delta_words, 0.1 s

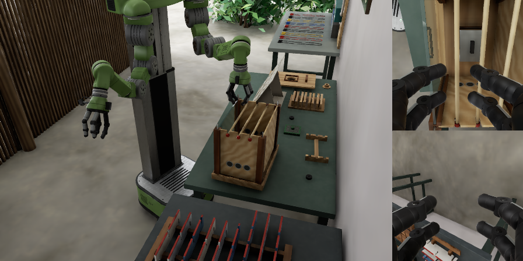R -431 728 1142, -16 82 -55, 22 57 79, 46, tips 18 -31 147, 18 31 147, -18 31 147, -18 -31 147. L 170 732 1399, 1 100 0, 91 -1 -42, 26, tips 18 22 147, 18 -21 147, -18 -21 147, -18 21 147. Base. Camera 1085, -2 54 84, 100 4 0

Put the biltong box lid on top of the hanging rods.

R up 24 tipaway 0 close 1t500500500i500500500m500500500r500500500 L up 24 tipaway 0 open 1t500499500i500500500m500500500r500500500 B500500500
